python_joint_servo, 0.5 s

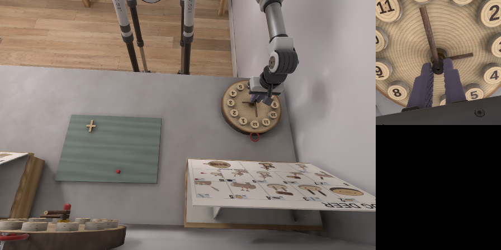R joints -98 96 97 99 85 83 4, 579 396 855, 0 -1 -100, -6 -100 1, 15. Torso joints 612. Base. Camera 970 70 1558, -38 7 -92, 5 100 5
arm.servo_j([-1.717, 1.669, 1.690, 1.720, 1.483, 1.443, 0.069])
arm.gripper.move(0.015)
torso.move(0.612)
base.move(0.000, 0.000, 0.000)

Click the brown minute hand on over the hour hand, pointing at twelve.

arm.servo_j([-1.715, 1.659, 1.702, 1.720, 1.494, 1.433, 0.068])
arm.gripper.move(0.030)
